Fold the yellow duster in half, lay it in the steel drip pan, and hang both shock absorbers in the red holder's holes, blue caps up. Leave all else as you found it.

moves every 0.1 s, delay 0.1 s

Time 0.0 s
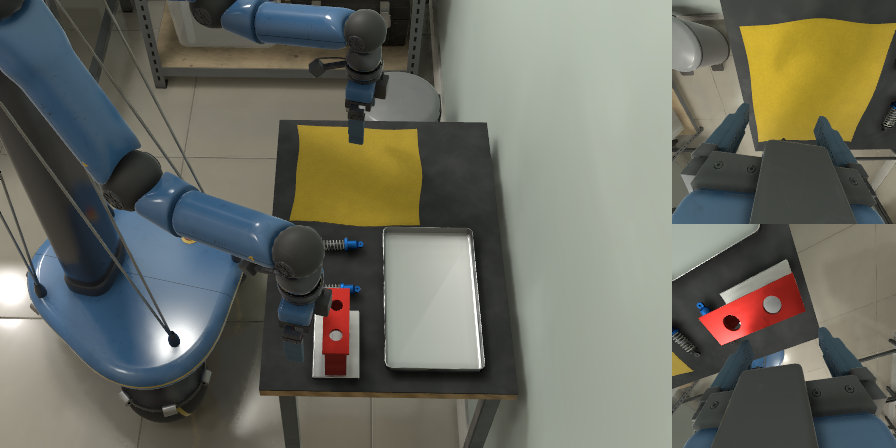C553 R486808428500600500477500403094e419761469 L512808544500600500477500403094e442763579

hold
R500497500 L500497500
R500490500e500491500 L500490500e500491500
R500482500e500482500 L500482500e500482500
R499477501e500478500 L499477500e500478500
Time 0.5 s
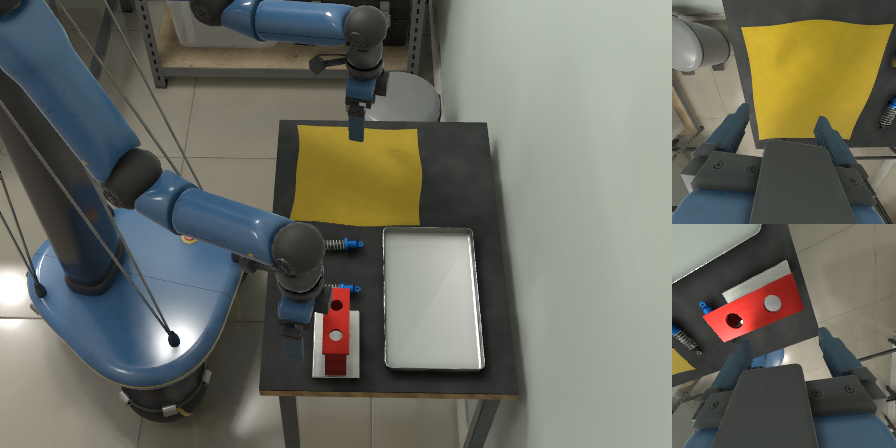C553 R486805428500600500477500403094e419760469 L512805544500600500477500403094e442762579

R499478501e500479500 L499477501e500479500
R500481500e500480500 L499481500e500480500
R500488500e500485500 L500489500e499485500
hold
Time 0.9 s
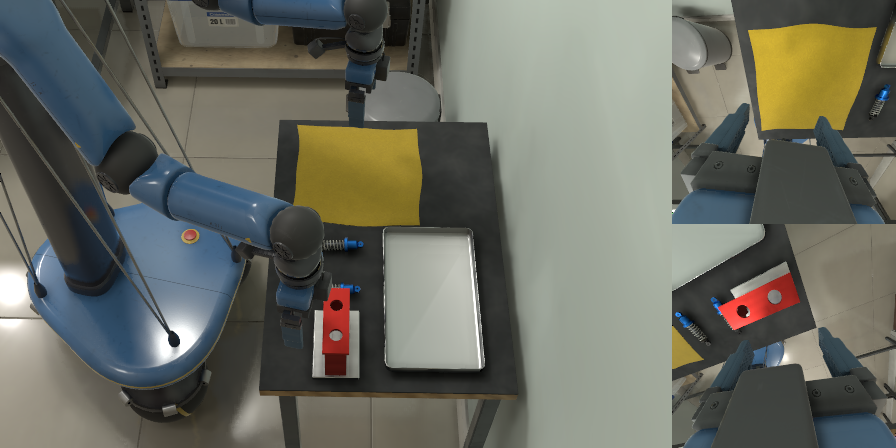C553 R486796428500600500477500403094e419750469 L512796544500600500477500403094e442752579

hold
hold
hold
hold
B501498501
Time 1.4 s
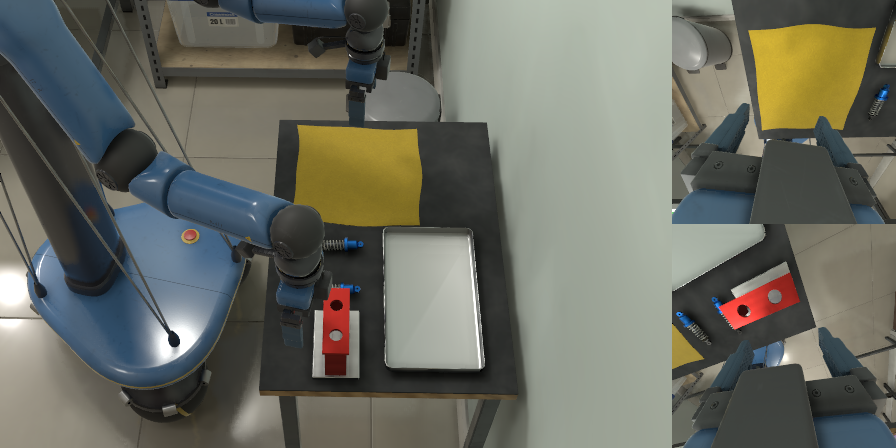C553 R486796428500600500477500403094e419748469 L512796544500600500477500403094e442751579

B505493503
B512485506
B519477509
B524471511
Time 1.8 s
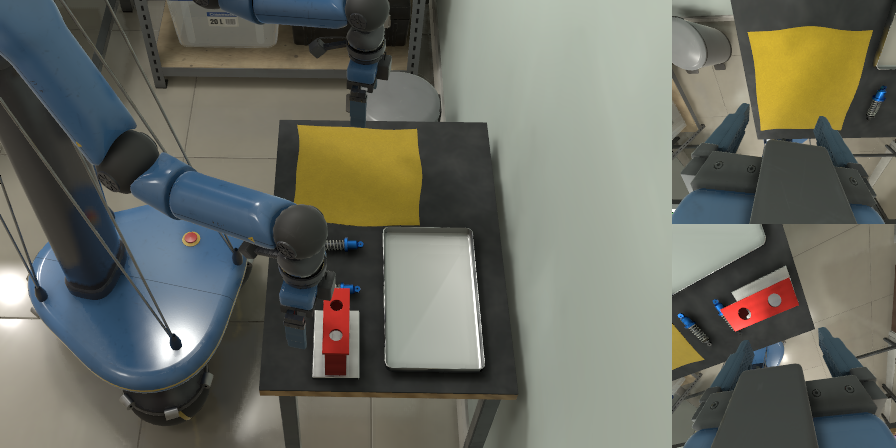C553 R487795427500600500477500403094e421748466 L512796543500600500477500403094e443751577

B528466513
B530463514
R500500500 B531463515
B529464515
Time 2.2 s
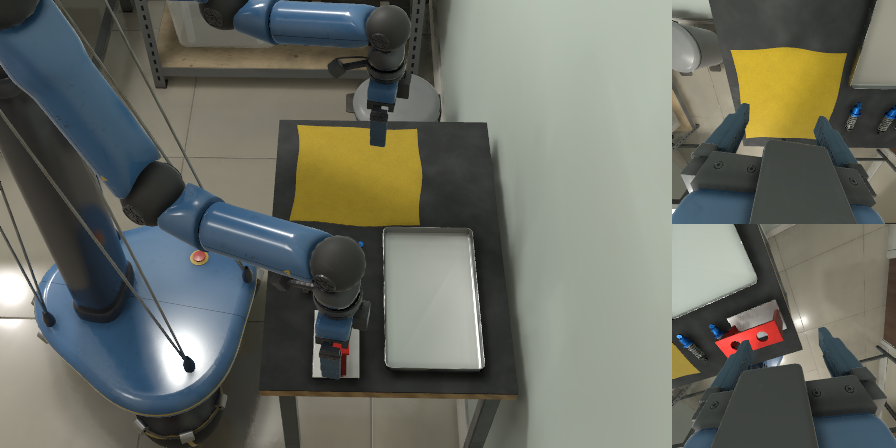C553 R502796413500600500482500402094e433748451 L522796530500600500481500402094e450751562

B527467514
B524471512
B520476509
B513483506
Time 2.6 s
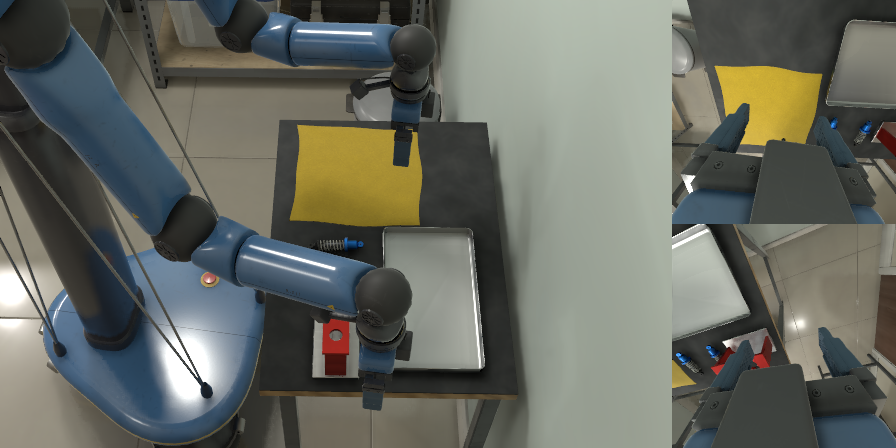C553 R517796401500600500486500401094e446748436 L532796519500600500486500401094e458751548

B507491503
hold
hold
hold
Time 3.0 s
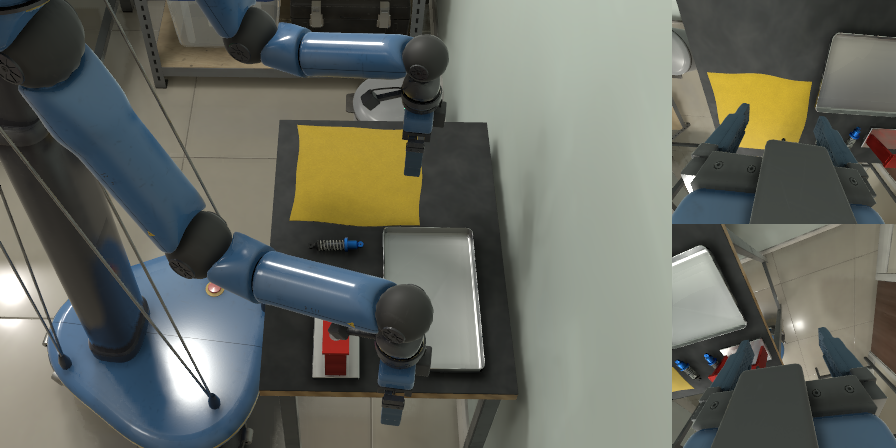C553 R521796397500600500487500401094e450748431 L535796515500600500487500401094e461751543

hold
hold
hold
hold
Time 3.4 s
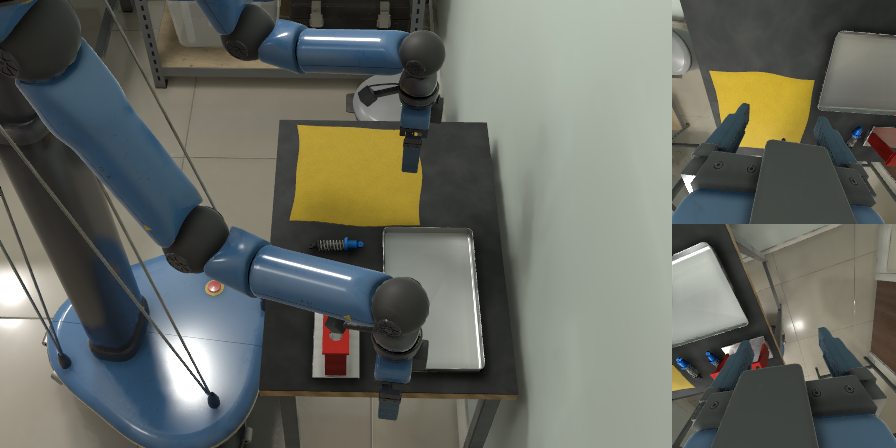C553 R521796398500600500487500401094e449748432 L534796516500600500487500401094e461751544

hold
hold
hold
R499501512500496500460 L497501504500504500460
